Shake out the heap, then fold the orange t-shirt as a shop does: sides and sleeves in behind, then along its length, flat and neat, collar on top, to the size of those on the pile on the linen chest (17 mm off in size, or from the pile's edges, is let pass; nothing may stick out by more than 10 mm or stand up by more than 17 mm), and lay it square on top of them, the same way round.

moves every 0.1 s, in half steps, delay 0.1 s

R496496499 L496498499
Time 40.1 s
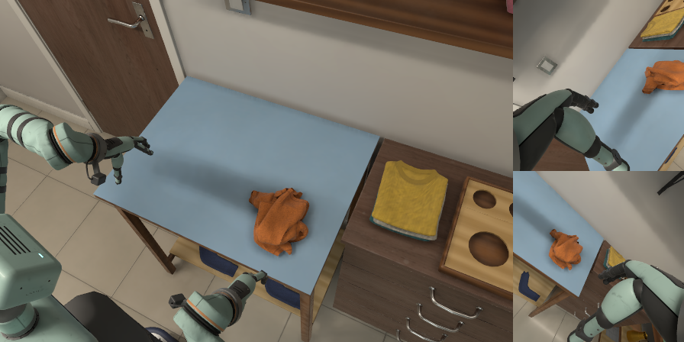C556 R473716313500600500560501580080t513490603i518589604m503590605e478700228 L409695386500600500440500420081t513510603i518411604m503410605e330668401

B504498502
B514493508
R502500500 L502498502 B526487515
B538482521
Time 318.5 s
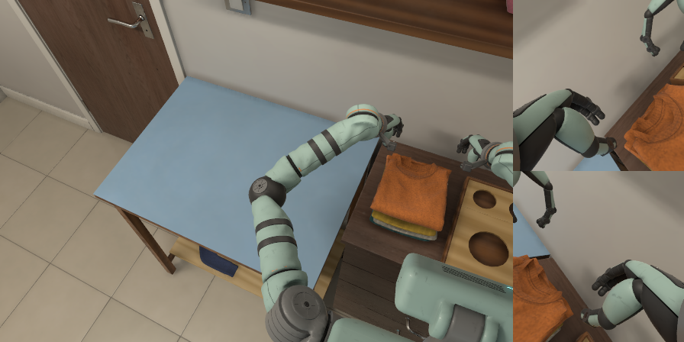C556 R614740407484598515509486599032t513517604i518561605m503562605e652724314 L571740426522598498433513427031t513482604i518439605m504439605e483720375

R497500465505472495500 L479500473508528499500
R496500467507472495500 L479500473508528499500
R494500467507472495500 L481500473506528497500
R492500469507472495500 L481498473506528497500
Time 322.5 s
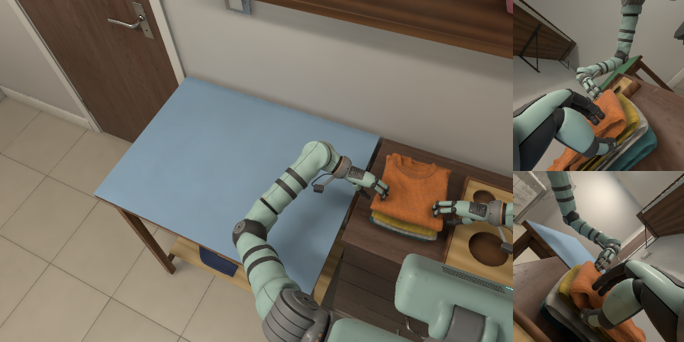C556 R599762376455587520420450535032t513517604i518561605m503562605e655756293 L558762394546587481421550535031t513482604i518439605m504439605e471750362

R498514498 L503512496
R498510500 L502508498
hold
L500500498
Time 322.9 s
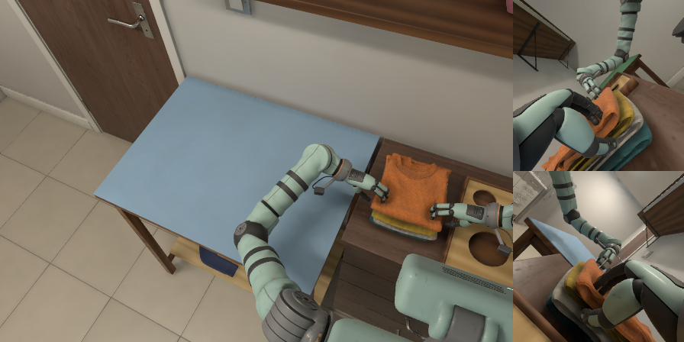C556 R599765376454587520421450535032t513517604i518561605m503562605e654758293 L558764394546587481421550535031t513482604i518438605m504439605e472751361

hold
Rm501499501
hold
Lm500499500
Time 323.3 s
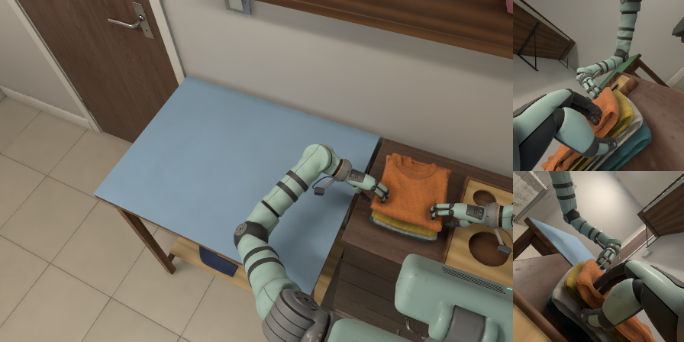C556 R599765376454587520421450535032t513517604i518561605m504562605e654758293 L558765394546587481421550535031t513482604i518438605m504439605e472752361

hold
Rt500502501i500498501m500496500 Lt500497500i500503500m500502500
Rt500504501i500496501m500494500 L500496498t500495500i500505500m500505500
R498496498i500495500 L501494496
R498496498t500505500i500492499m500493499 L503494496498500500500t500496500i500505500m500505500
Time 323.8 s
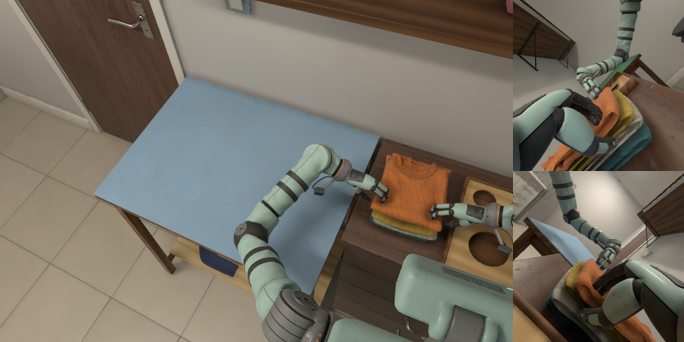C556 R599765376454587520421450535029t513518605i518560606m504560606e654758293 L558764394546587481421550535027t513480604i518440605m504440605e472752361

R500496498t500506499i500492499m500493499 Lt500496500i500505500m500505500
R500496498m500493499 L502494498i500505500m500505500
R500496498500500502500t500504500i500494500m500494500 Lt500497500i500506500m500505500
R500496500t500503500i500494499m500494499 L500494498t500497500i500506500m500506500
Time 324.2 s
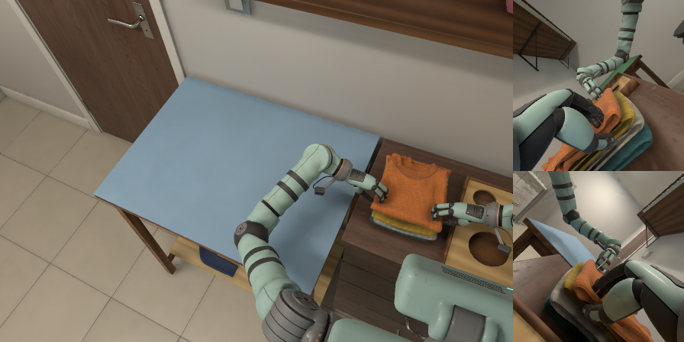C556 R599764376454587520421450535017t513525604i518554606m504555606e654758293 L559764394546586480421550535017t513476604i518446606m504445606e472751362

R500496500t500503500i500493499m500493499 L500494498t500496500i500507499m500506499
R500494498t500504500i500493499m500493499 L502494498t500496500i500507499m500506499
R500494498t500504500m500493499 Lt500495500i500507499m500506499
R500496498t500505500i499493500m500493499 Lt500495500i500506500m500506500
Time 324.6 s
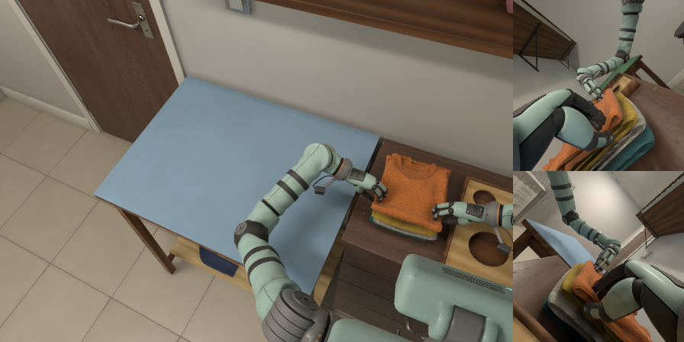C556 R598764376453586520421449535011t513527605i518550606m504551606e654758294 L559763394546586480421550535010t513473605i518451606m504450606e472751362

Rt500506500i499493500m500493499 L501496496t500494500i500506500m500506500
Rt500507499i500491498m500497498 Lt500493499i500507498m500507499
Rt500509499i500494498m500498498 Lt500492499i499508497m500508498
Rt501517494i499486495m500492496 Lt501490497i499508497m500506497
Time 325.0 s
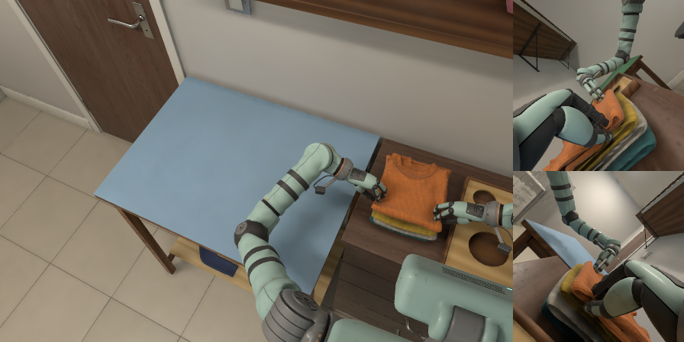C556 R598763376453586520421449535006t513528606i518547607m504548607e654758294 L559763393546586480421550535004t513471606i518455606m503454607e472751362

Rt503529486i497478490m500487494 Lt503475490i498516493m501510494
Rt505538477i496471484m501483492 Lt505462480i497523487m501514491
Rt505536478 Lt506460476i496526484m501515491
Ri496471484 L500502500500500502500t506461477
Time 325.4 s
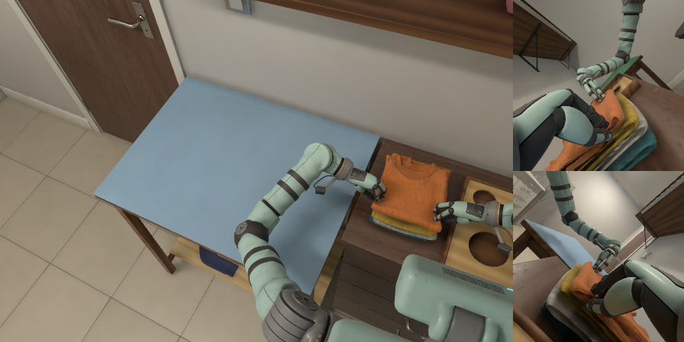C556 R598763376453586520421449535002t512532605i518546607m502547606e654758294 L559762393546586480421550535000t512470605i517458606m504456606e472751362

Lt506461477
Li496527484
hold
R502498498498498498500t506536479 L498498498
R502496498 L498496498
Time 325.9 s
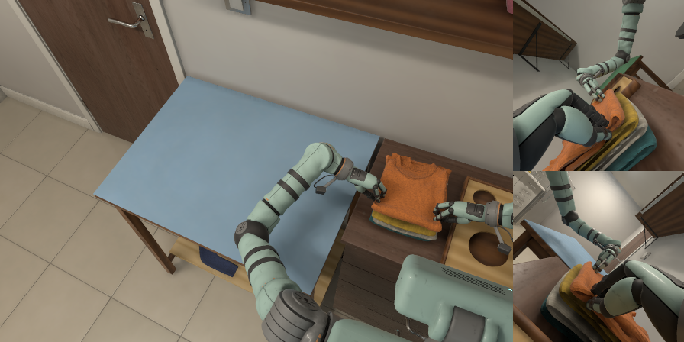C556 R598763376453586520421449535002t512532605i518546607m502547606e654758294 L559763393546586480421550534000t512469605i518457606m504456606e472751362

R503494496500500498500 L498494498
R501490494i496471484 L497492496
R499492492500500498500 L497492494
R499494490498500498500m502483491 L497494492
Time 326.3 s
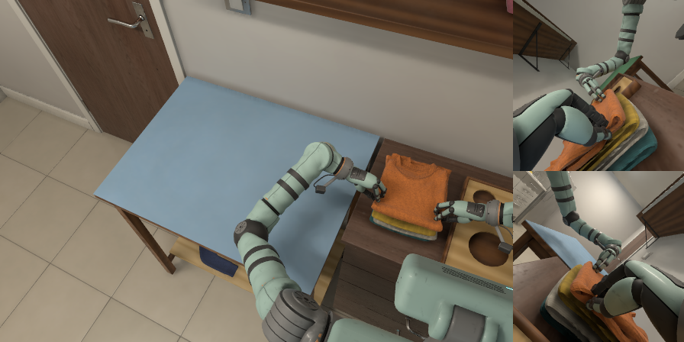C556 R598762376454586520421450534001t512532605i518545606m502547606e654757294 L559762393546587480420550534000t512469605i518457606m504456606e472750362

R497494490t506536478 L495496489
R498496488 L493496489
R496498487 L494496487
R496496487 L496496485
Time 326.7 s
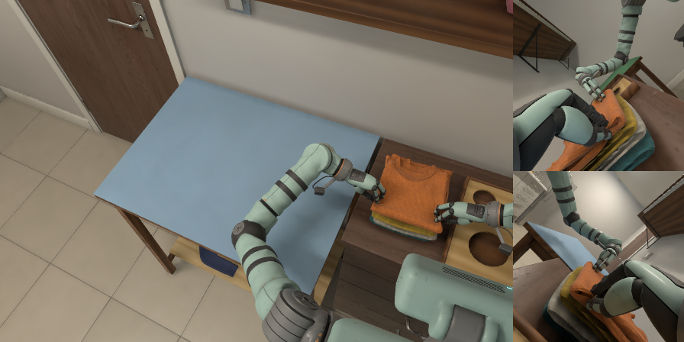C556 R598762374455587519420451535001t512532605i518545606m503546607e655757293 L558761391546587480421550534000t512469605i518457606m504456606e470751361

R496496487 L496498487
R498498488 L496498487
R498500488 L495500489
R497500490 L495500489
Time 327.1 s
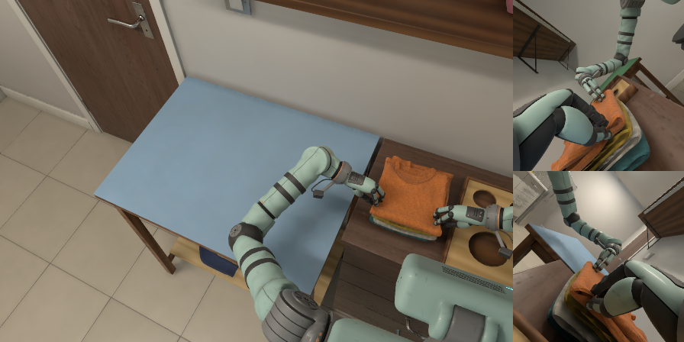C556 R597761372455587519420451535001t512532605i518545606m503546607e656757292 L557761389546587480420550534000t512469605i518457606m504456606e468751360

R497500492 L497500490
R497500494 L497500494
hold
hold
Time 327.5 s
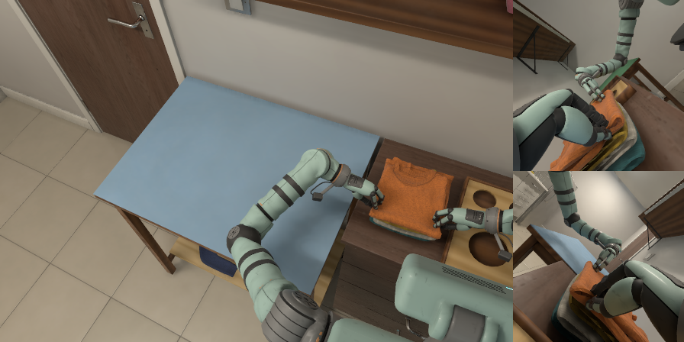C556 R596762371455587519420451535001t512532605i518545606m503546607e656758291 L556762388546587480421550534000t512469605i518457606m504456606e467752359

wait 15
R503498496t505535480i496473485m501484492 Lt506463478i496526485m500514492
Rt503523489i498484493m500492495 L496496497t503475488i498514493m500506496
R503496494t501502498i499503499m500504498 Lt501497497i499496499m499493499
R503496494502500500500t500490500i500513500m500511499 L496498497t500510499i499486499m499488499
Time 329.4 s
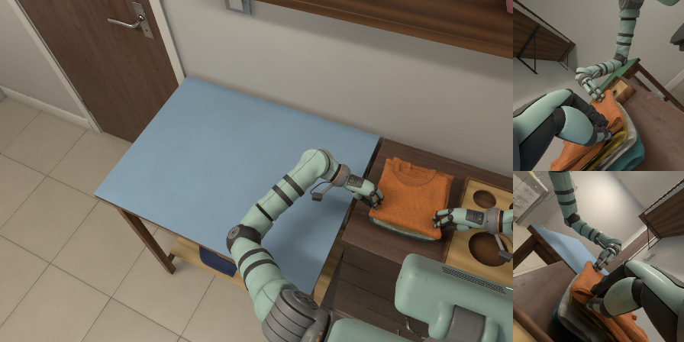C556 R596762371455587519420451535002t512532605i518545606m503547607e656758290 L556762388546587480421550534000t512469605i518457606m504456606e467751359

Rt501488500i500516499m501511499 L496498497t500513500i499484499m499487499
R503496496t501487500i500512498m501509499 L496496499t500513501i500486499m500490500
R505496495t500494500i500504499m500503500 L496496499t500505500i500495500m500496500
Rt500499500i500499500 L496496497t500501500i500500501
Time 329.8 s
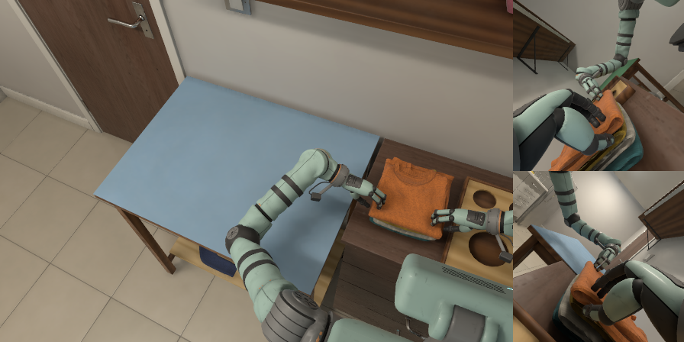C556 R597762370455587520420450534025t513521604i518560605m503558605e657758290 L555762388546587480420550534024t512479604i517441605m503442605e466751359

R503496496 L496496497
R503494496t500505500i500499500 L496494499i500502500
R504488497500502500500t501509498i500497499m500498499 L496488499502498502500
R505482495498502498500t501511498i500496499m500497499 L496482499501498504500
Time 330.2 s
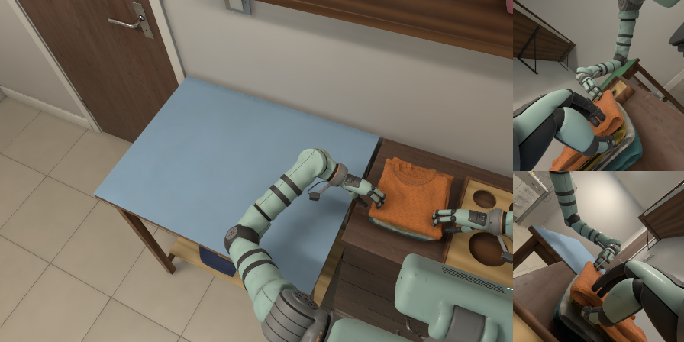C556 R598761370455587520420450534024t513522604i518559605m503559605e657758289 L554761388545587480420550534026t512480604i517442605m503441605e465750359

R507474495499502496500t500506499i500498500 L494476501501498504500
R507470495499504494500t499494502i500501501m500501501 L494470501503498506500
R506470497497506494500t499491502m500502501 L494468501503496506500
R506470499495506493500 L496470501501492508500
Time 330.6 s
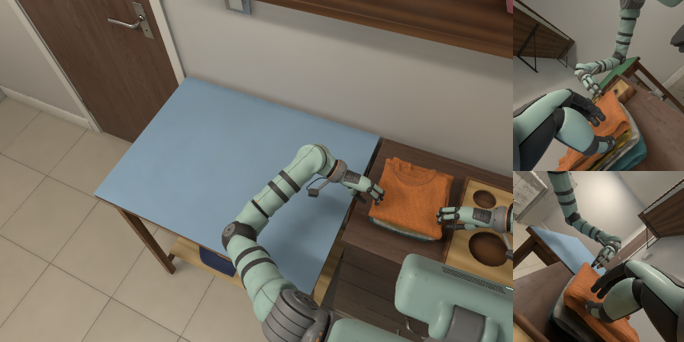C556 R599757369458588520420453537016t513528603i518557605m503556605e660754290 L553757389543589482418546534025t512480604i518442605m503441605e464747360

R506470503493514493500 L497472504501484510500
R505472507491522495500 L501474506499478510500
R505474511491526495500 L505474509497474510500
R504476515491528495500 L507474511496472512500
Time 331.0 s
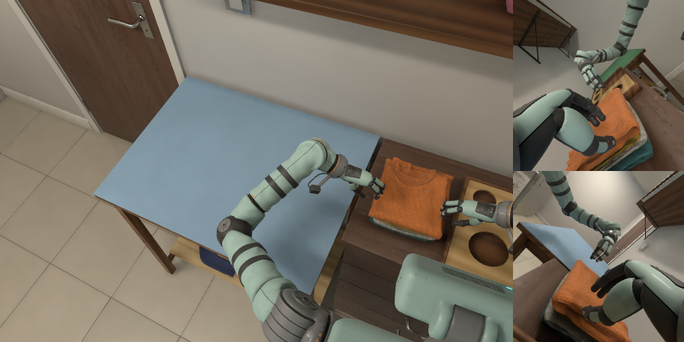C556 R601751370464591519422460548024t512521605i518558606m503558605e663748291 L552751390538592487412540524025t512480604i518442605m503441605e462742361

R504476517491528495500 L510476513498472512500
R506478519489528494500 L512478518498474512500
R505480521489528494500 L513480520496474512500
R505482523491528495500 L515482520496472512500
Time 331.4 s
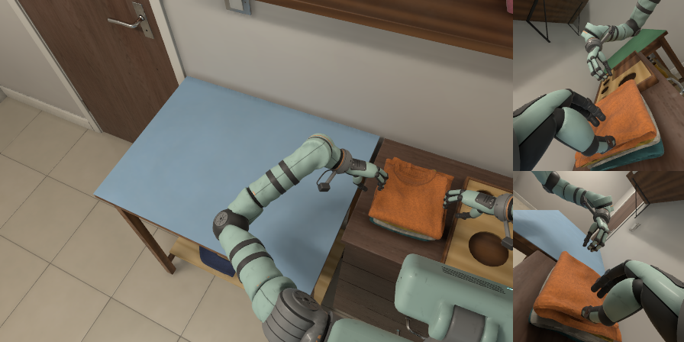C556 R602746375473595517434469569024t512521605i518558606m503558605e665739295 L555746395530595492405531502025t512480604i518442605m503441605e461733364

R503484523491526493500 L517484520498472512500
R503486525489526492500 L517486520498472512500
R505490525489528494500 L517490520498472512500
R505492523491528495500 L518492519496472512500
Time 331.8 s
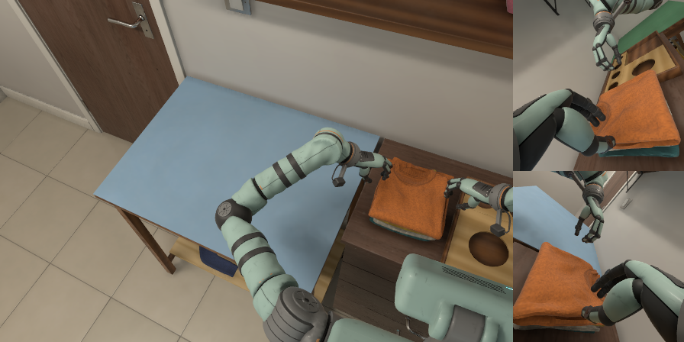C556 R603744380480597514447477581024t512521605i518558606m503558605e664733299 L558744400524597495404523483025t512480604i518442605m503441605e464729366

R503494523488528496500 L518494517495474509500
R503496523488526500500 L516496516491474509500
R503496525487526504500 L516496518489474509500
R505496525487526504500 L516496518489474507500
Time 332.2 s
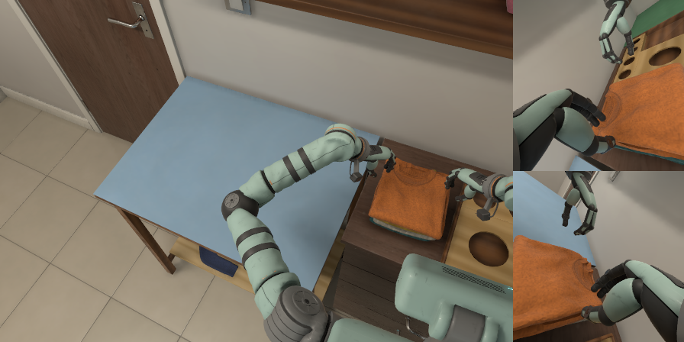C556 R604744386485599508467487594024t512521605i518558606m503558605e660727305 L562744405516598493409512460025t512480604i518442605m503441605e470723370

R505498525488526502500 L516498516489472507500
R502498527488526502500 L516498516489472509500
R502498527488528502500 L518498517489474509500
R502500527487528504500 L520500519489474507500
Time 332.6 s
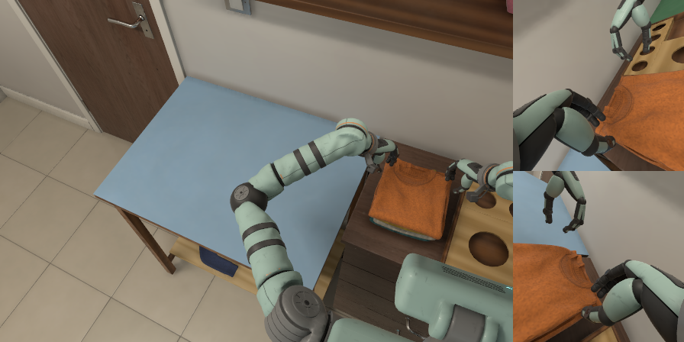C556 R605744393483599501487497599024t512521605i518558606m503558605e655722311 L565744409512598487419502441025t512480604i518442605m503441605e476719373

R502500529487526504500 L520500519491474507500
R502500529488526502500 L518500519491474509500
R500502528488526502500 L518502517489474507500
R502504529488526502500 L518502517489474507500
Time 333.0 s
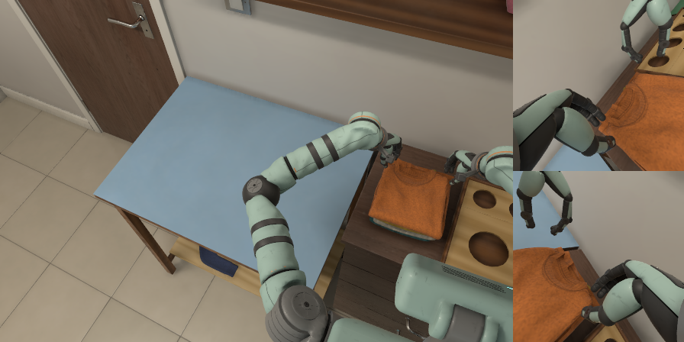C556 R606745399480598494508508599024t512521605i518558606m503558605e649718317 L569745414510598481433492427025t512480604i518442605m503441605e484717375

R502504527490524503500 L518502517491476507500
R501504522492520503500 L516504514491480507500
R502504518492518503500 L515504510493482505500
R500502516494516501500 L513502508496484503500
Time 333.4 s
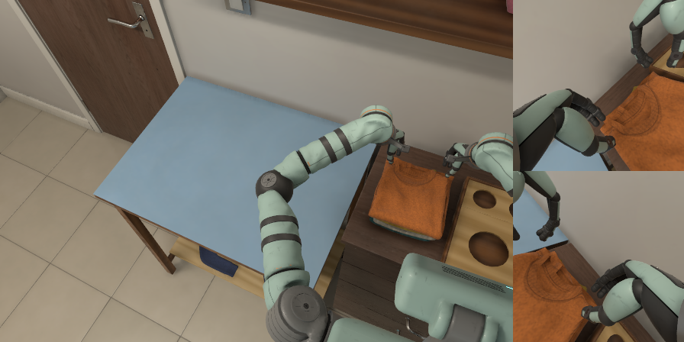C556 R606746405476597490523516596024t512521605i518558606m503558605e643716320 L573746417509596475445483418025t512480604i518442605m503441605e491715376

R500500514496512501500 L509502505496488503500
R501502508496510501500 L507500505497490504500
R500500502
hold
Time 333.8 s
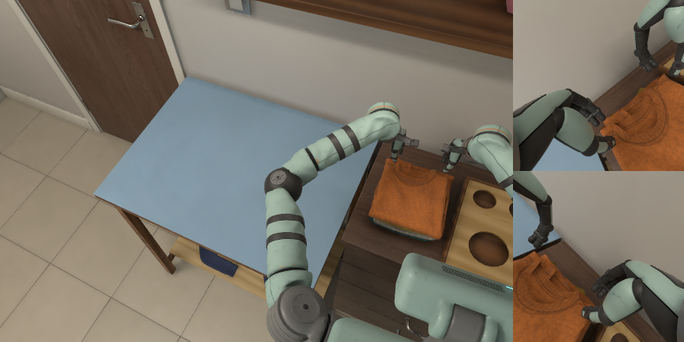C556 R606747408474596488532521592024t512521605i518558606m503558605e637715323 L575747419509596472455479413025t512480604i518442605m503441605e495714376

L501498496500500500500
hold
R501498496
R501502496498500498500 L496500497
R501506496496500497500 L494506497498500502500
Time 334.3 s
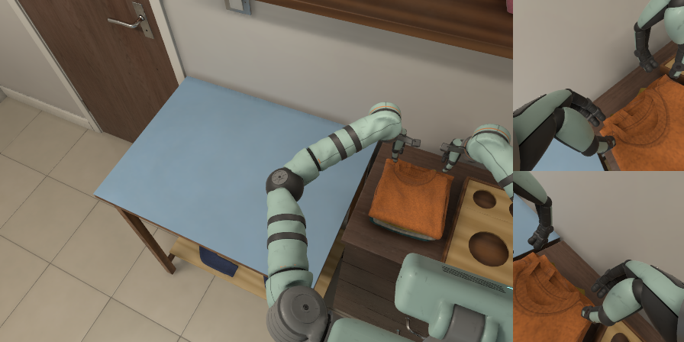C556 R606748409474596488533521592024t512521605i518558606m503558605e637715323 L575748419509596472455479413025t512480604i518442605m503441605e496714376

R501510496494498499500 L494512497497502506500
R503514494494498499500 L494514499497502508500
R503518494492500497500 L494516499497502508500
R503518494492500497500 L496516497497502508500
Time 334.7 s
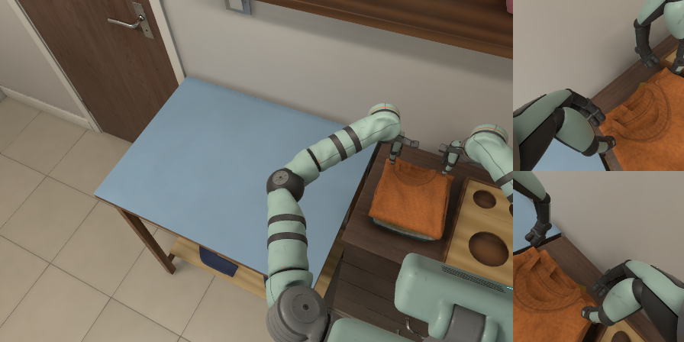C556 R606751408475595483532525591024t512521605i518558606m503558605e634715324 L574751419504595470455475414025t512480604i518442605m503441605e497715377

R501516496492498497500 L496518497497500506500
R501518496494498497500 L499518496497500506500
R501518496 L499518496
R501518496 L500516498
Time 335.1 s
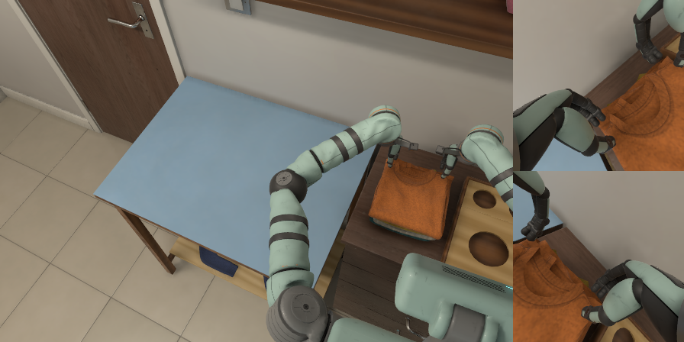C556 R607756408477595478532529590024t512521605i518558606m503558605e632717325 L573756419500595467456471415025t512480604i518442605m503441605e498717376

R501518496 L500516498
R501518496 L501516496
R501514496500500500500 L501514496
R501508496 L501510496m500499500
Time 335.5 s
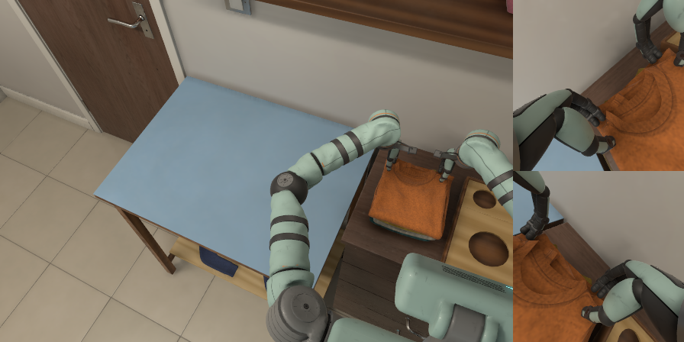C556 R607760408478595478532529590024t512521605i518558606m503558605e632719325 L573760419500595467456471415025t512480604i518442605m503441605e498718376

R501502494 Lt501495499i500503499m500501500
L500498498t501491498i500505499m500502500
Lt501490498i500506499m500503500
hold
